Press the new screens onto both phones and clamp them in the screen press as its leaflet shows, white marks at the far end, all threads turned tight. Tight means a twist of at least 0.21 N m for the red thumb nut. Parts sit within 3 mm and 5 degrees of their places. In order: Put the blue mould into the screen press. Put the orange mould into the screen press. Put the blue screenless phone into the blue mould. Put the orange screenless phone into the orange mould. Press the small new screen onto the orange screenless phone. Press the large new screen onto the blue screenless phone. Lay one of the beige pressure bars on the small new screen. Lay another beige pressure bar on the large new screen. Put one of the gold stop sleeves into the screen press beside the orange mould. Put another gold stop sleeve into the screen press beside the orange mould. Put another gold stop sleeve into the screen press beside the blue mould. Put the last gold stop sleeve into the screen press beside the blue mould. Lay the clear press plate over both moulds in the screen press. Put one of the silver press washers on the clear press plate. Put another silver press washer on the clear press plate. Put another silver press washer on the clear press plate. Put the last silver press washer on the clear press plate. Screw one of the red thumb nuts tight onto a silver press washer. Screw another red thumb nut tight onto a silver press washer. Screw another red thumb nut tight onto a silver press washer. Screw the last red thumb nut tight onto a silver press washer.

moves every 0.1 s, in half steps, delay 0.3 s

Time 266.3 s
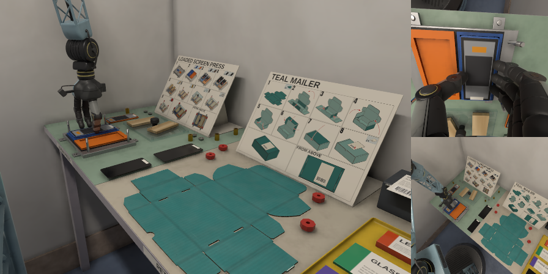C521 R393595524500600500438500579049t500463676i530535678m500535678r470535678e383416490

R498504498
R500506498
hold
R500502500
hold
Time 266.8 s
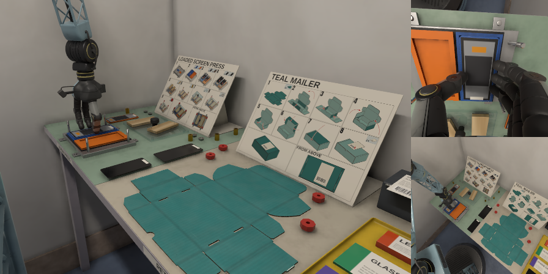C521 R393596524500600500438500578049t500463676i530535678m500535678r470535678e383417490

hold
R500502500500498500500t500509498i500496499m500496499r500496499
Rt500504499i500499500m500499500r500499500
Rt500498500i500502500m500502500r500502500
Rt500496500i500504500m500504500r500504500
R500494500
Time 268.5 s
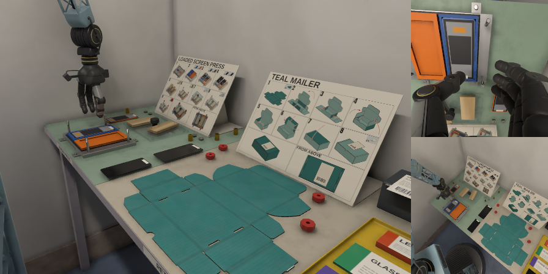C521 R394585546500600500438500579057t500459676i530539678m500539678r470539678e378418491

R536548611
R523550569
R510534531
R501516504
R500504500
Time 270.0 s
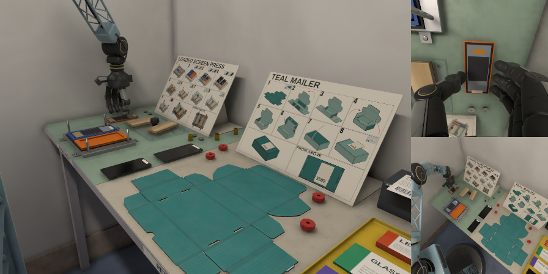C521 R405599581500600500438500578054t500461676i530538678m500538678r470538678e382448502

R498510500
hold
Rt500498500
hold
Rt500497501
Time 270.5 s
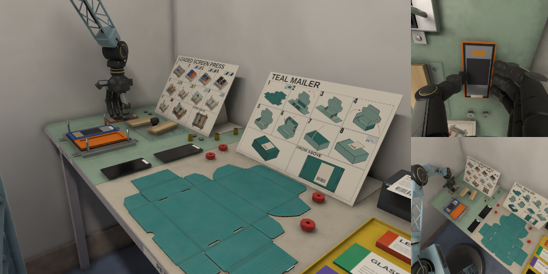C521 R405601581500600500438500579050t500463675i530536678m500536678r470536678e382450503

hold
Rt500502501i500497500m500497500r500497500
R500504498500498500500t500506500i500494500m500493500r500493500
Rt500509500i500491500m500490500r500490500
R500504498500500500500t500501500i500501500m500500501r500501500
R500504498t500505499i500499500m500499500r500499500
R500502498t500508498i500498499m500497499r500497499
Rt500511497i500494499m500495499r500494499
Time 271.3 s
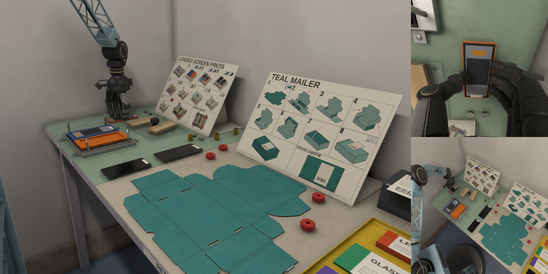C521 R405601581500600500438500578042t500466676i530531678m500531678r470531678e382450503

R500500500
R500498498
R500496498
R500486500
R500472500
R500454500
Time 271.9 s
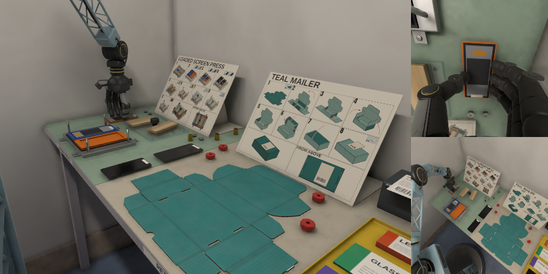C521 R405601581500600500438500578042t500466676i530532678m500532678r470532678e382450502

R499438496
R501428482
R502428455
R504436420
R504450386
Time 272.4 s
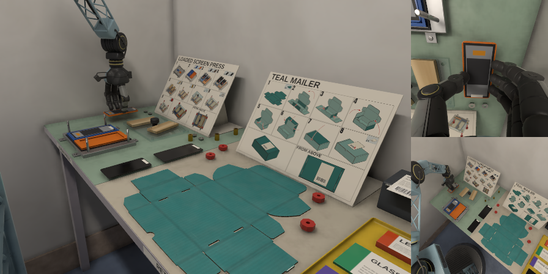C521 R405589580500600500438500578042t500466676i530532678m500532678r470532678e382439500

R504468361
R505482347
R506492342
R506498340
R505510345
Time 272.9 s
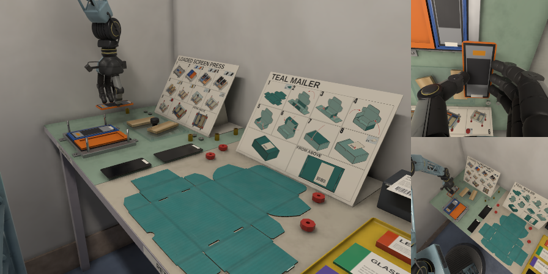C521 R406578551500600501438499578042t500466676i530532678m500532678r470532678e384414488

R506526351
R505546371
R504564406
R502566443
R499548474
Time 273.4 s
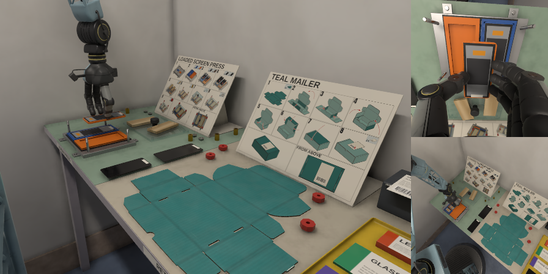C521 R407583514500600501438499578042t500466676i530532678m500532678r470532678e393404479

R500524490
R500508498
hold
hold
hold
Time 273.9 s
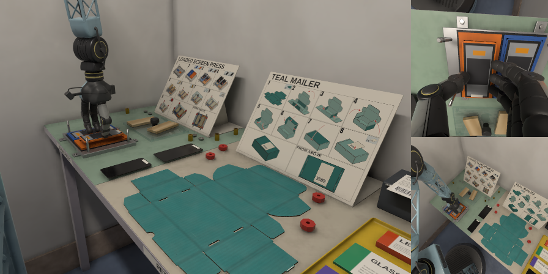C521 R408593506500600500438500578042t500466676i530532678m500532678r470532678e398411483

R500502500
R500504500
R500508500
R500506500502500500500
R500508500
R500508500
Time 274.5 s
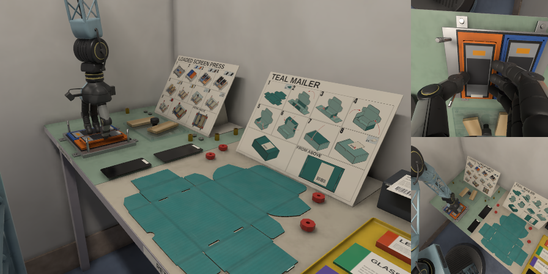C521 R408594506500600500438500578042t500466676i530532678m500532678r470532678e398412483

hold
R498502500
R496502499
hold
R498504500
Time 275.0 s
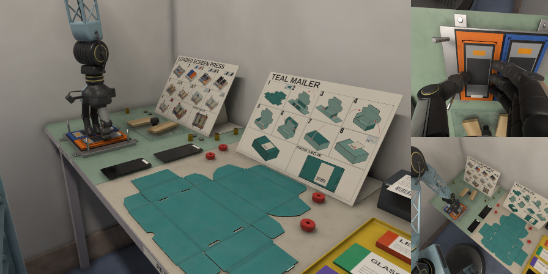C521 R408596506500600501438499578042t500466676i530532678m500532678r470532678e399413484

R500506500
hold
hold
Ri500495499
Rt500507498i500497499m500497499r500497499
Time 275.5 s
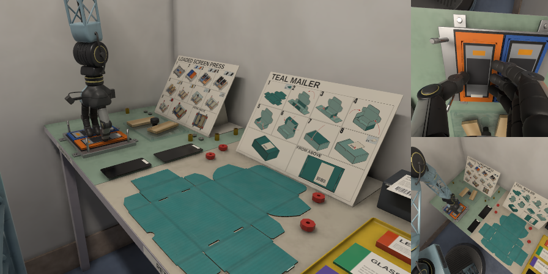C521 R407596506500600501438499578042t500466676i530532678m500532678r470531678e399414484

Rt500501500i500501500m500501500r500501500
Rt500497500i500503500m500503500r500503500
R502494498
R505486493t500496500i500504500m500504500r500504500
R516474477i500502500m500502500r500502500
R532468454
R556476425
R571490400
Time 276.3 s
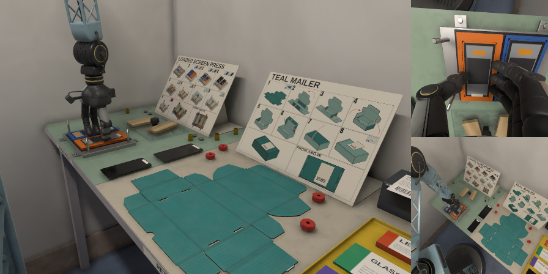C521 R408595505500600501438499578048t500464676i530535678m500535678r470535678e400411482

R583498384
R586498377498500500500
R585500375
R580502382
R568504405
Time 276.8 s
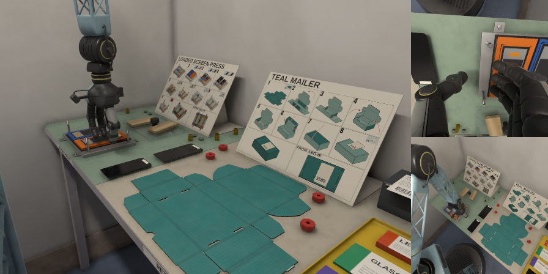C521 R424591483500600501438499578049t500463676i530535678m500535678r470535678e420406469

R550506428
R527512459
R511518482
R503514495
hold
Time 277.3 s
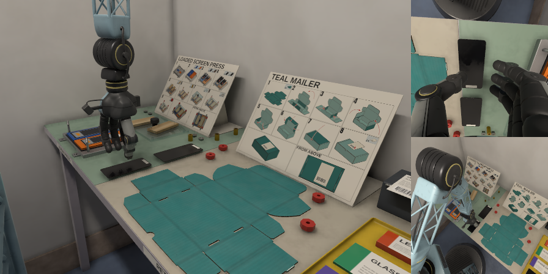C521 R441592458500600501438499578049t500463676i530535678m500535678r470535678e438407455

hold
hold
R500506500
R498514500
R498522500
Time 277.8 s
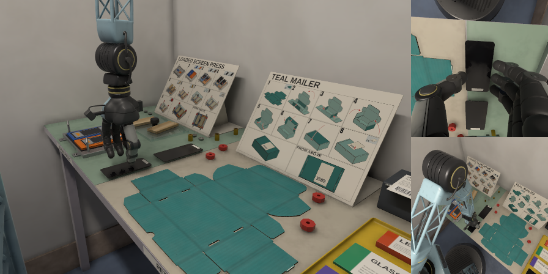C521 R441594457500600500438500578049t500463676i530535678m500535678r470535678e439409456

R498524500e510524508
R500520500e509522506
R500518498e507518507
R500514500e505514507
R498510500e505510503
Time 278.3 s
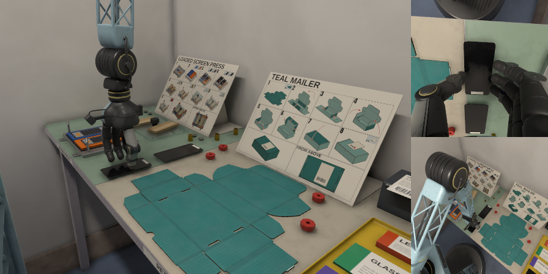C521 R441598457500600500438500578049t500463676i530535678m500535678r470535678e441414458

Rt500501500e502504502
hold
hold
hold
Ri500499500m500498500r500498500
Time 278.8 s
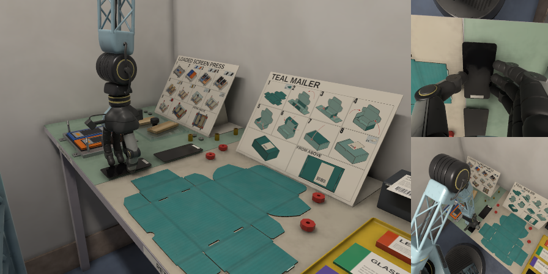C521 R441600457500600500438500578049t500462676i530535678m500535678r470535678e441415459

Rt500505500i500495500m500495500r500495500
Rt500508500i500492500m500491500r500491500
Rt500511500i500490500m500494500r500495500
Rt500504500i500495500m500495500r500495500
Rt500501500i500500499m500499500r500499500
Rt500504498i500498499m500498499r500497499
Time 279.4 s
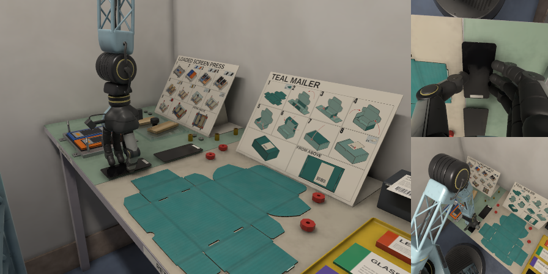C521 R441600457500600500438500578041t500466676i530530678m500530678r470530678e441415459

Rt500506498i500497499m500496499r500496499
hold
hold
R502502498
R502500498
hold
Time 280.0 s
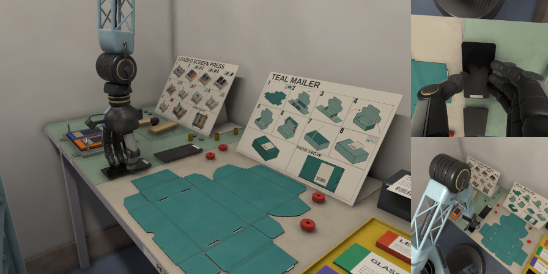C521 R441600457500600501438499578041t500466676i530530678m500530678r470530678e442415458

R500496500
R498492502
R492476512
R480460526
R458442558
R437432591
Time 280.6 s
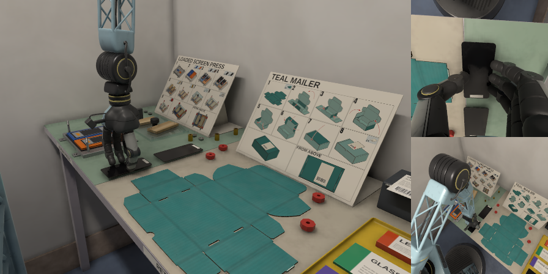C521 R441598458500600500438500578041t500466676i530530678m500530678r470530678e440413458

R422432611
R418438618
R416452623
R413466627
R421492614
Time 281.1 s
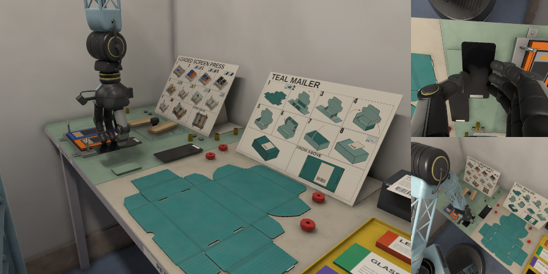C521 R428584476500600500438500578041t500466676i530530678m500530678r470530678e416399465

R437518591
R461548556
R483568529
R495566507
R500544500
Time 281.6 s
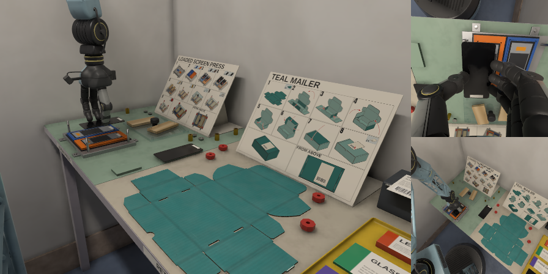C521 R408583505500600500438501578041t500466676i530530678m500530678r470530678e396402477

R502520498
hold
hold
hold
hold
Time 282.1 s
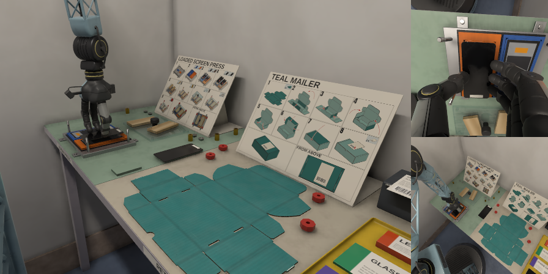C521 R408593506500600500438500578040t500466676i530530678m500530678r470530678e398410482

R498504500
R498508500
R496510501500500502500
R498508500
R500508500
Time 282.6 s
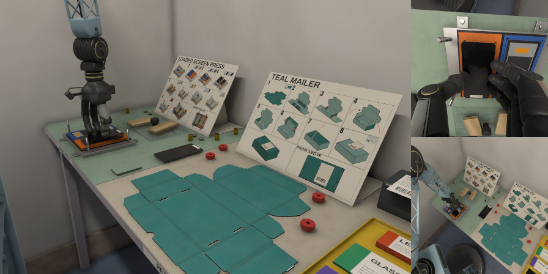C521 R407594506500600500438500578040t500466676i530530678m500530678r470530678e398411483

R500510500m500497499
R500512500
R500514500
R500520500
R500528500
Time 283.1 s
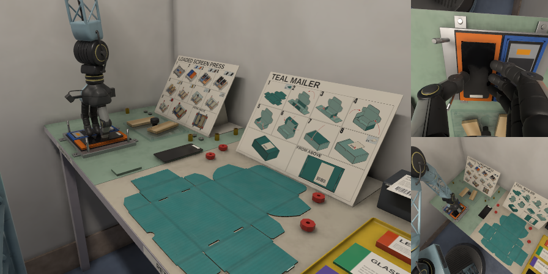C521 R407596506499600500438499578040t500467676i530530678m500530678r470530678e400413484

R500530500
R500532500
hold
R500528500
R500522500
R500514500
